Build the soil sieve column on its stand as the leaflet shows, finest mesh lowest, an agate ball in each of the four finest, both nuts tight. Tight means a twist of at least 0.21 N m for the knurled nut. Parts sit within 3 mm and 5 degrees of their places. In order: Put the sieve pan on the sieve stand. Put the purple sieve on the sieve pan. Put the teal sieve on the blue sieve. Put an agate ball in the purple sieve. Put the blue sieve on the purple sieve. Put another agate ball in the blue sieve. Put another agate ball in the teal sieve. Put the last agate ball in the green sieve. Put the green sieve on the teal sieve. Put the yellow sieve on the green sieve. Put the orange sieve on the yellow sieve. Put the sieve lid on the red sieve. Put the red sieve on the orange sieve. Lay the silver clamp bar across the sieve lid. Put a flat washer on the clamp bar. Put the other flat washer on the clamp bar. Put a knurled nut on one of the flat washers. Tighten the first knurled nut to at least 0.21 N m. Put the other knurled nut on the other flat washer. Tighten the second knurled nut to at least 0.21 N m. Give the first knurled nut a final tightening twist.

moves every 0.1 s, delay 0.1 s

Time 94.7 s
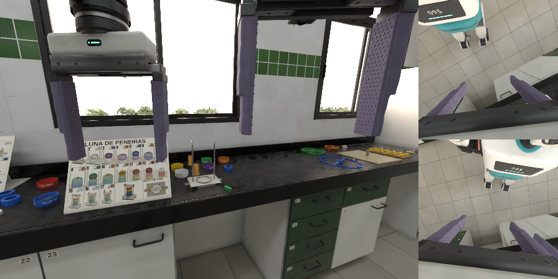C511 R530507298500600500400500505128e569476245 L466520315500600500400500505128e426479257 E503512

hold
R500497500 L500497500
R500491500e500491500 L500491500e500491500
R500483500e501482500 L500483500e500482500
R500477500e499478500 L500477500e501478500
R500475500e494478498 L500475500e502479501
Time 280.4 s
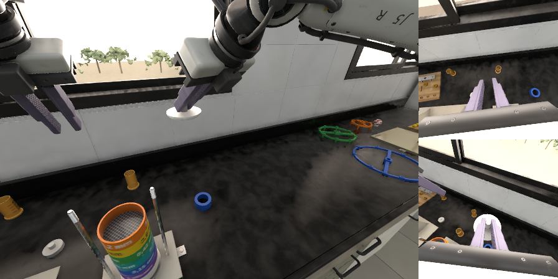C530 R486530345450567555574500567015e592502292 L427538332480587545591500541024e387508257 E491530

B500500431
B500500435
B500500440
B500500446
B500500453
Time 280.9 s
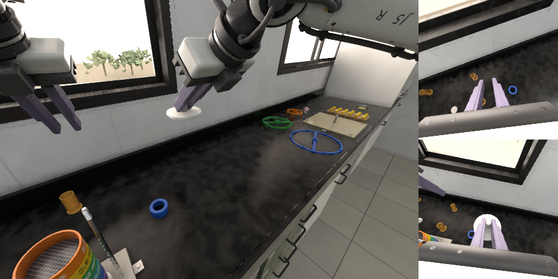C530 R486530345450567555574500567015e592502292 L427538332480587545591500541024e387508257 E491530

L499500499 B500500460
R499500500 B500500467
B500500475
R499500500 B500500483
R498500499 L499500499 B500500491
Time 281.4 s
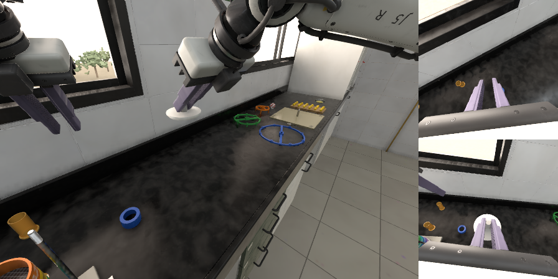C530 R486530345450567555574500567015e591502292 L426538332480587545591500541024e386508257 E491530

B498500497
R499499500 L499500500 B492500499
B483500497
B474500495
R501499497501499500500 B465500493
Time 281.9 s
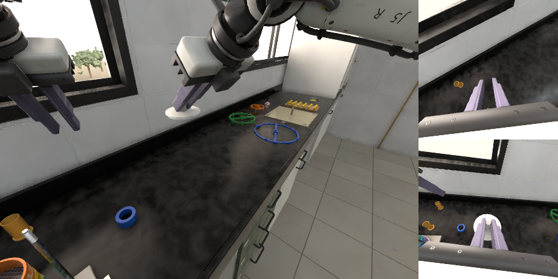C530 R486530345450567554574500567015e591502291 L426538332480587545591500541024e387508256 E491530

B458500492
B451501490
B445501489
B440501488
B436500488
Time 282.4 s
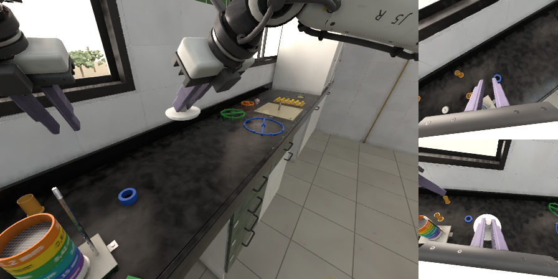C530 R486530345450567554573500568015e591502292 L426538332480587545591500541024e386508257 E491530

B433501487
B431501486
B431501486
B431501487
B433501487
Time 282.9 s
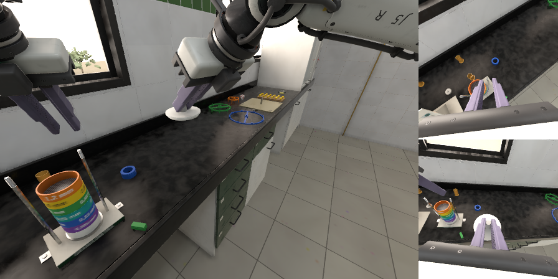C530 R486530345450567555573500568015e591502292 L426538332480587545591500541024e386508257 E491530

B436501487
B440500488
B444500489
B450500491
B457501492
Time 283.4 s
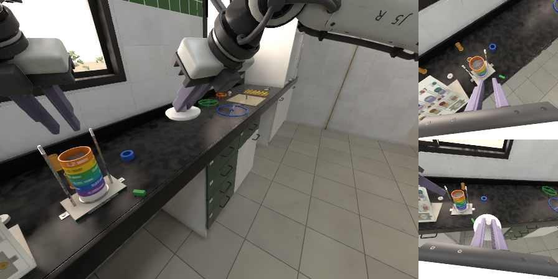C530 R486530345450567555573500568015e591502292 L426538332480587545591500541024e386508257 E491530

B465501493
B473500494
B481500496
B490500498
B500500503
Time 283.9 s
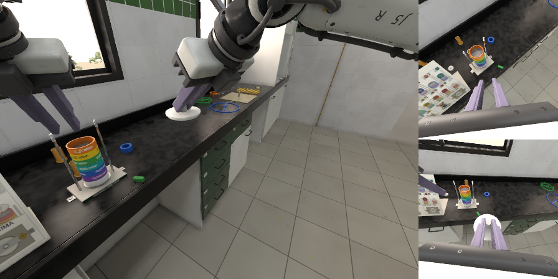C529 R486530345450567555573500568015e591502292 L426538332480587545591500541024e386508257 E491530

B511500512
B522500524
R498501502 L499501501 B533501537
L498501501 B542502549
B550503559
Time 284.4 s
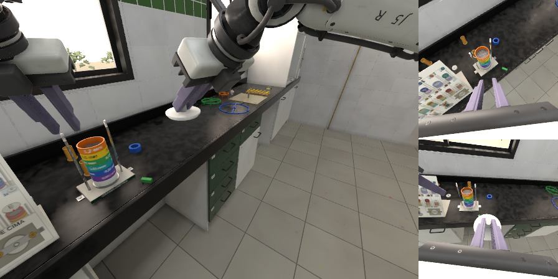C529 R486530345450567555573500568015e591502293 L426538332480587545591500541024e386508257 E491530

L498501501 B557503566
L499501500 B562504571
R499500501 B565504574
R498500500 B566505576
B564505574
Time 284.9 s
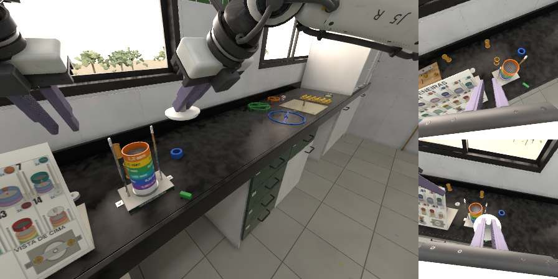C530 R486530345450567555573500568015e591502292 L426538331480587545591500541024e386508257 E491530

B560504570
B555503564
B549503556
R501499499 B540502546
B530501535
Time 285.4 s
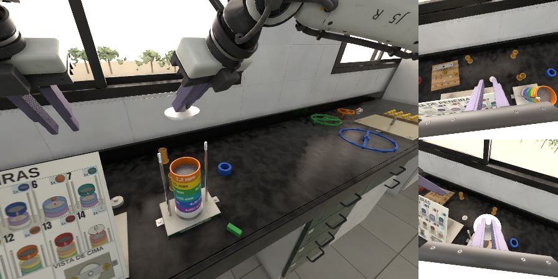C530 R485530345450567554573500568015e591502292 L426538331480587545591500541024e386508256 E491530

B519501523
R502499498 L502498499 B508500510
R502499499
L502499499
hold
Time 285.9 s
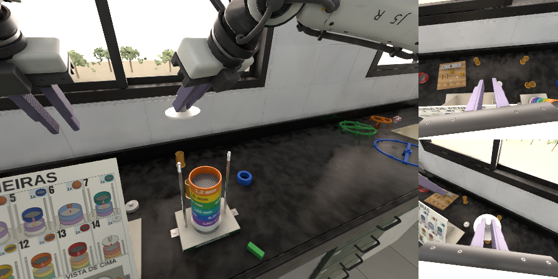C530 R486530345450567555573500568015e591502292 L426538332480587545591500541024e386508257 E491530

hold
hold
hold
hold
E507501
E530504
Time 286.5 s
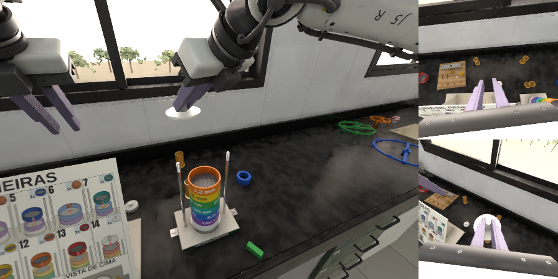C530 R486530345450567555573500568015e591502292 L426538332480587545591500541024e386508257 E491530

E563509
E592513
E606514
E600513
E574510
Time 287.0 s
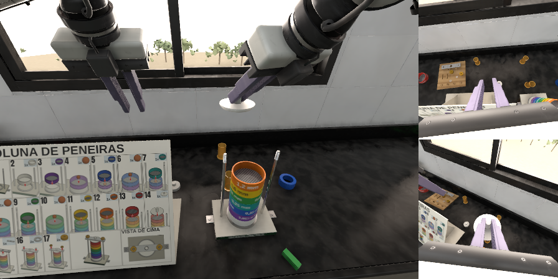C532 R525529344470567568592500540015e607501259 L464537351496587549600500509024e402507293 E510532

hold
hold
hold
hold
hold
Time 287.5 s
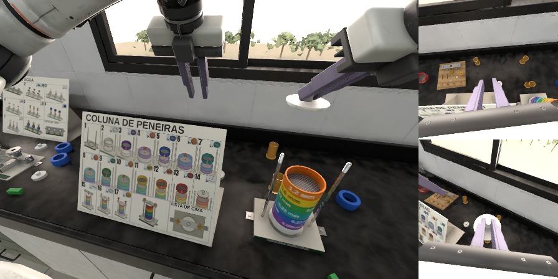C534 R554529335489567573599500516015e611501232 L496536357508587549599500483024e422506317 E525534

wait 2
R511503495 L490504506499499500500
R524506488 L480509513497498501540
R537508483 L469513520495497501540
R544510480 L461516525495496501540
R547512478 L456518527495495500540
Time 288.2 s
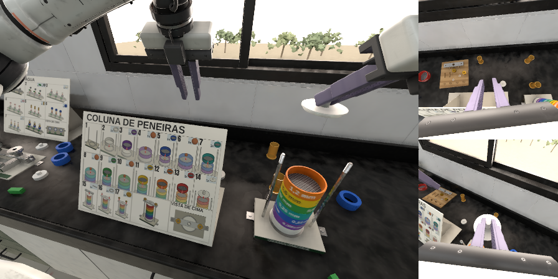C534 R563531330489566574599500515016e617505225 L489539362506589545599500486024e417510317 E525534

R547512477 L456518526494495500540
R548511477e515520462 L456519526494495501540
R548511478e512519462 L456518525495495501537
R548511478 L455518524496494501500
R546511478 L455518524496494500500
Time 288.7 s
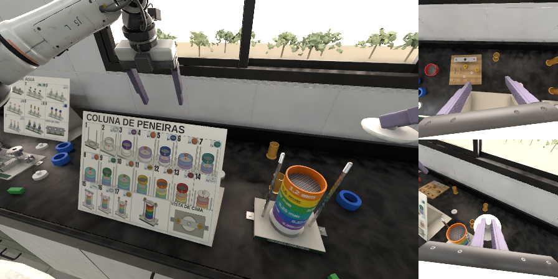C534 R589537318488566574599500516016e627517204 L465549376502593535600500495105e406518315 E525534

R538509482 L455519524497494500500
R527506488 L454519523497493500500
R514503494 L453519521498493500500e490506494
R505501498 L453520520500493501500
L454522519502493501500
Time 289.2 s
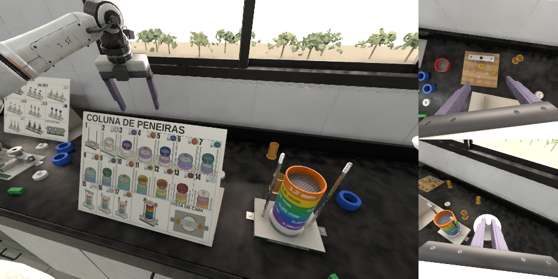C534 R606541309488567574599500516015e629525192 L440560389499596529600499507105e401523313 E525534

L455524519504493501500
L454525518505492501500
L455526517506492501500
L455527518507493502500
L456528518508493502500
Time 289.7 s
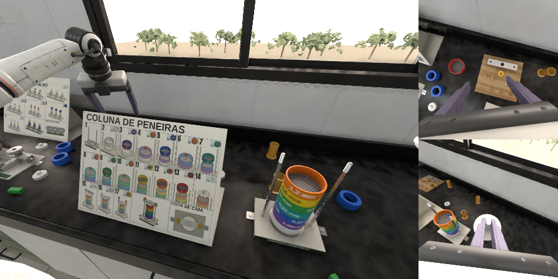C534 R607541309489567573599500515015e629525192 L413574401492593535598500522105e393531308 E525534

L456528517508493502500
L456528516508493503500
L456528517509493503500
L457529517509493503500
L457529516509493504500e497507496
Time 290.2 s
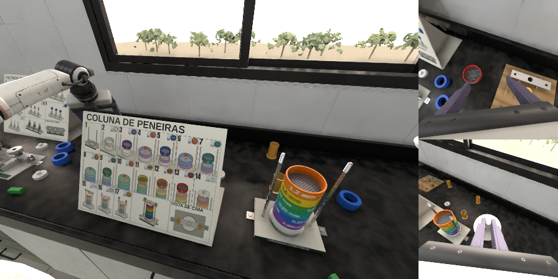C534 R606541309489567573599500515015e629525192 L391588409484587546594500533105e389536305 E525534

L460528515509493504500e499506499
L469521512508494503500e500506501
L480514508505496502500e501505501
L491506504e502502501
L498502502501500501500
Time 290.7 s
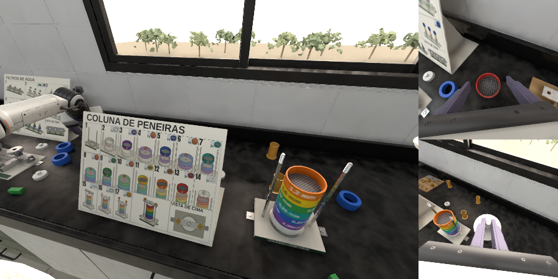C534 R606541309489567573599500515015e629525192 L372602416474580555590500544105e389540304 E525534

hold
hold
L501512499500500500496
L502523498
L501525499500500500496
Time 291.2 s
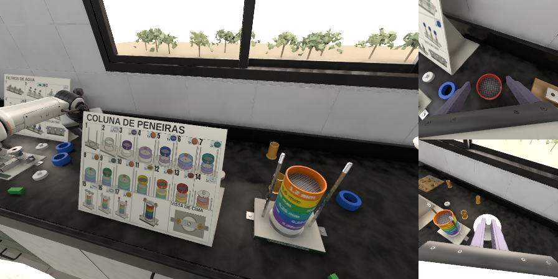C534 R606541309489567573599500515015e629525192 L372604417473579555590500544105e389540305 E525534

L500518500
L500509500500500500496
L500503499
hold
L500500500
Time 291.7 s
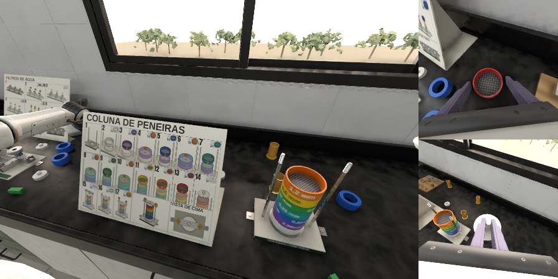C534 R607541309489567573599500515015e629525192 L372612416473579555590500544101e390542306 E525534

hold
L500500500500500500496
hold
L500500500500500500496
hold
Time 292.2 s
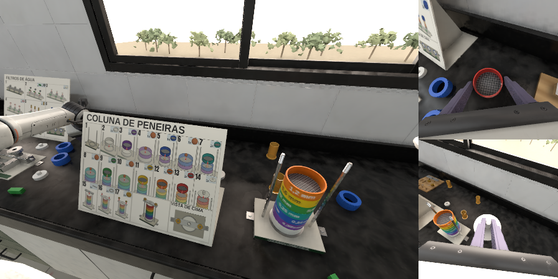C534 R606541309489567573599500515015e629525192 L372612416473579555590500544092e390542305 E525534

L500500500500500500496
hold
L500500500500500500496
hold
L500500500500500500496
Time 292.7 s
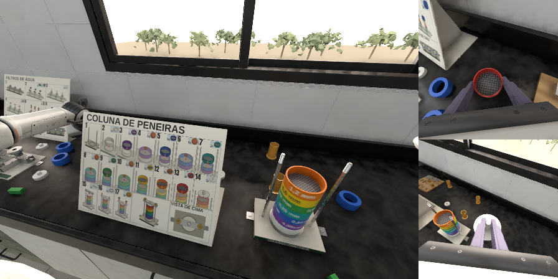C534 R606541309489567573599500515015e629525192 L372612416473579555590500544081e390542306 E525534

hold
L500500500500500500496
L500500500500500500505
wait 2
L500487500
L501474500
L506469499500501499500
L513469498500503500500
L524465496500507500500
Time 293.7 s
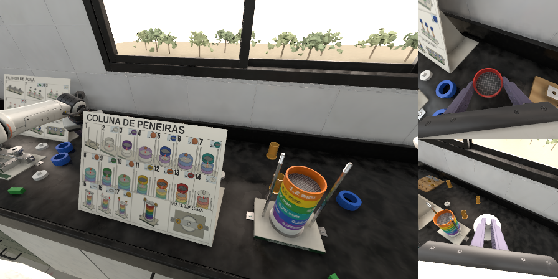C534 R607541309489567573599500515015e629525192 L373603416474579556590500543081e388540304 E525534

L534462494500509500500
L539460493500510500500
L541461494500511500500
L541462494500511500500
L541463493499511499500
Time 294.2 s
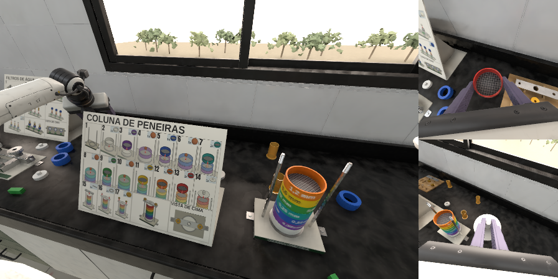C534 R607541309489567573599500515015e629525192 L391583413483578560596500528081e385537300 E525534

L543464492499511499500e504489503
L544465491500511500500
L544466489500510500500
L544469486500509500500
L544471484500508500500
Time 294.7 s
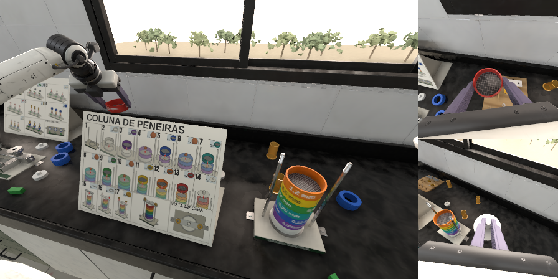C534 R606541309489567573599500515015e629525192 L414563408495579562600500508081e386533301 E525534

L545472482500507500500
L546474480499506500500
L546476479499506499500
L545478477500505499500
L545480475500504500500e512485508
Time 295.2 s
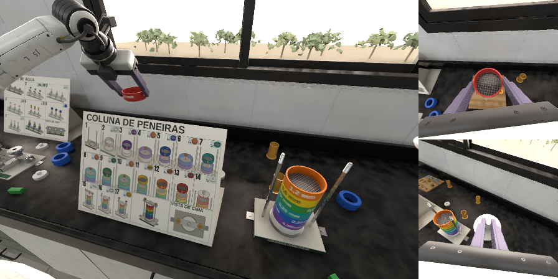C534 R606541309489567573599500515015e629525192 L441547396504579562600500494081e392527306 E525534

L546482474499504500500
L546483473499503500500
L545485472500502500500
L544486471500502500500
L544487470e522482509
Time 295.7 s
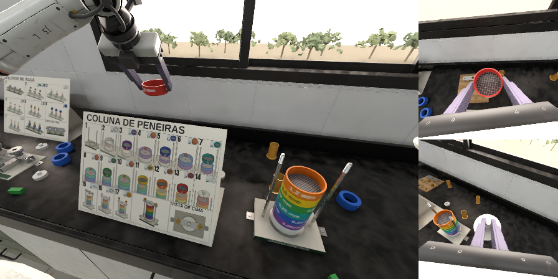C534 R606541309489567573599500515015e629525192 L463539382506579562599500489081e399520310 E525534

L545489469e524480508
L544490469500501500500
L544491468500502500500
L544492468
L544493467499502499500
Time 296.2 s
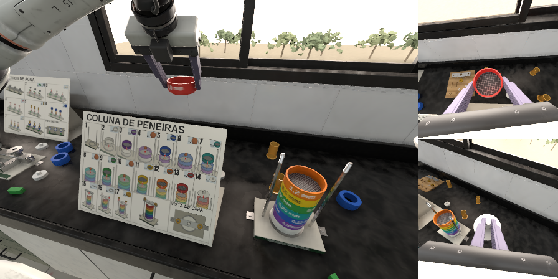C534 R607541309489567573599500515015e629525192 L487532365508578562599501487081e413510315 E525534

L544495466e533479502
L543496466500502500500e532473495
L542498465500502500500e534475493
L542500464500502500500e535476491
L541502464500502500500e535476488
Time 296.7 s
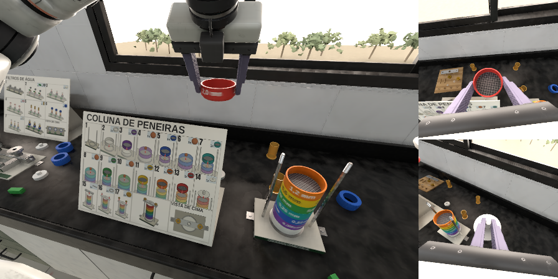C534 R606541309489567573599500515015e629525192 L510530346509579561599500484081e432498315 E525534

L541504463500503499500e536481488
L540507462499503499500
L539509462
L537513462500502500500
L537516463500503500500
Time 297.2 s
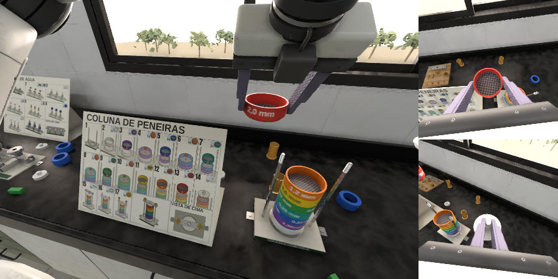C534 R606541309489567573599500515015e629525192 L532533325512579560598500481081e453489308 E525534

L535521464500503500500
L533527467500503499500
L528535472
L521540478
L512535487499501500500
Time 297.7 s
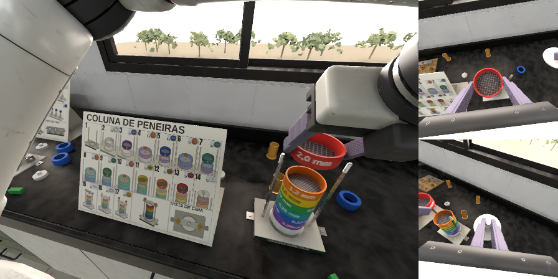C534 R606541309489567573599500515015e629525192 L550546307514578560597500477081e474490302 E525534

L505526495
L501514499
hold
L500500500
hold
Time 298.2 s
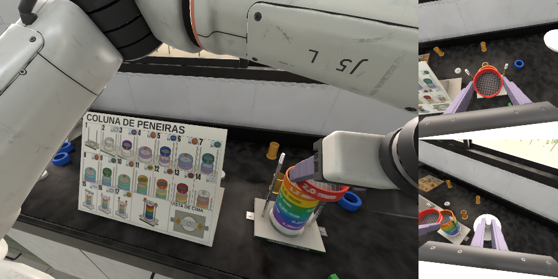C534 R606541309489567573599500515015e629525192 L554558303515579560597500476081e480494302 E525534

L500500502
L503502512
L505505522
L505509524
L504511521
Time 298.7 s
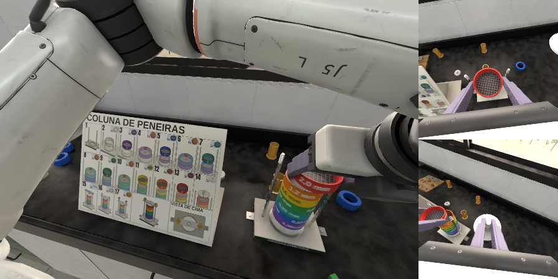C534 R606541309489567573599500515015e629525192 L555560309515579559597500476081e480495304 E525534

L502512512
L501512503e502503501
L500511500e502501499
L500509499
L500505500
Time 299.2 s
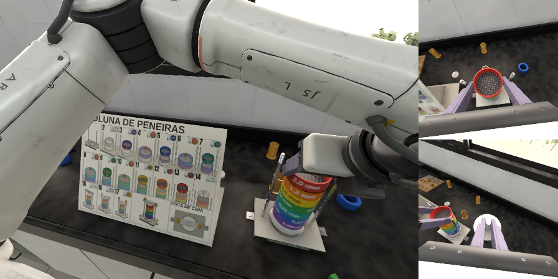C534 R607541309489567573599500515015e629525192 L556566314515579560597500476081e480498306 E525534

L500502500
hold
hold
L500501500500500500510
L500501500500500500508
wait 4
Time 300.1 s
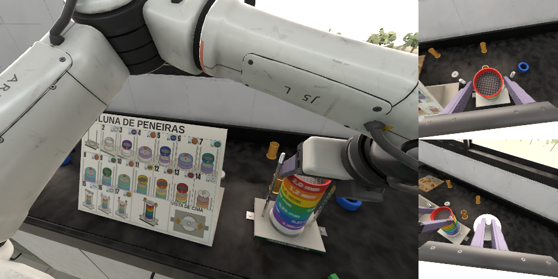C534 R606541309489567573599500515015e629525192 L556567314515579560597500476089e480498306 E525534

L499496495
L497488487
L495481481
L492478479
L485478486498500501500
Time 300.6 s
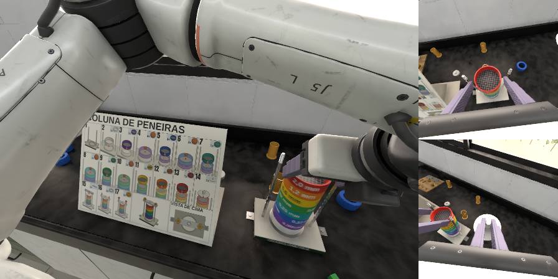C534 R606541309489567573599500515015e629525192 L555562309515579560597500476089e480496304 E525534

L475476500497499501500
R494499500500501500500 L468475512496498501500
R484499500500503500500 L464476520494497501500
R473497499500506500500 L462479525494497502500
R462497498500508500500e497484511 L462481528495498502500
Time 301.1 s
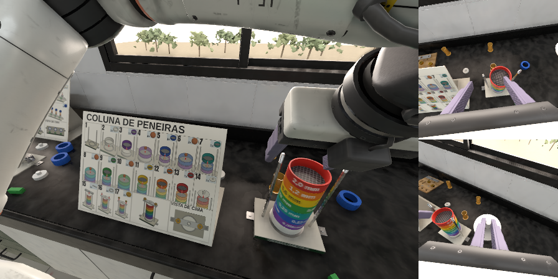C534 R603541309490567574599500513016e629525193 L541549310513582555598500478089e465491308 E525534

R456497498500509500500e495478517 L462483529495498501500
R454497498500510500500 L463484530495497501500
R454498498499510501500 L463486531495497501500
R454498498499510501500 L464486531495497501500
R454500497500510501500 L469488526496498501500
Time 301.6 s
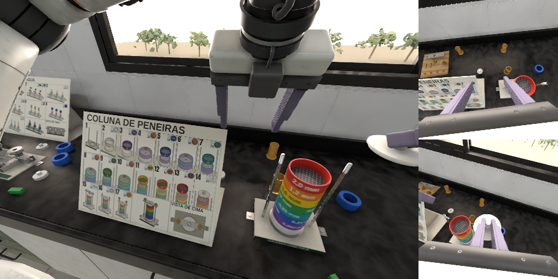C534 R581539308503567574600500496015e626514203 L521540326509588547598499482089e443494314 E525534

R454503497500510500500e474465537 L477491519498498501500e481501497
R459510498500509500500 L487495511499499501500e489496495
R466519498500507501500 L495497504
R477524499500505501500
R489526499 L501500500
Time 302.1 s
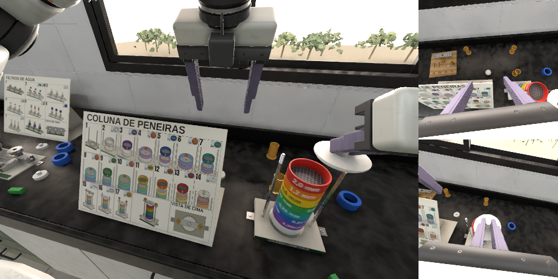C534 R558543307516567573598500479015e614498223 L510536335507590543599500484089e434495314 E525534

R496519499
R498508499500500501500
hold
R500500500
hold
